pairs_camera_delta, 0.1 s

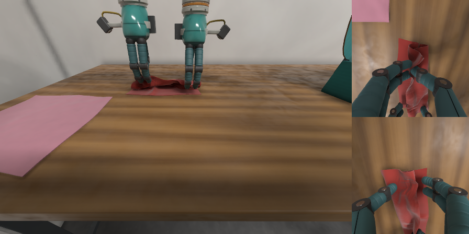R 43 -109 349, 0 83 56, -1 56 -83, 47, tips 0 -34 145, 12 29 146, -12 31 146. L -89 -114 333, 0 81 59, 0 -59 81, 0, tips 0 8 146, 12 -5 147, -12 -5 147. Base. Head 0 35. Camera 941, 0 -82 -57

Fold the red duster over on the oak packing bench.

R: position x=+2 y=-2 z=+1 rotation rx=+0.0 ry=+0.0 rz=+0.0 grip=+1 thumb thumb_x=+0 thumb_y=+0 thumb_z=+0 index index_x=+0 index_y=+3 index_z=+0 middle middle_x=+0 middle_y=+1 middle_z=+0 | L: position x=+0 y=-4 z=+5 rotation rx=-0.8 ry=+0.0 rz=+0.0 thumb thumb_x=+0 thumb_y=-26 thumb_z=-15 index index_x=+0 index_y=+20 index_z=-11 middle middle_x=+0 middle_y=+19 middle_z=-10 | base forward=+0 left=+0 turn_left=+0.0
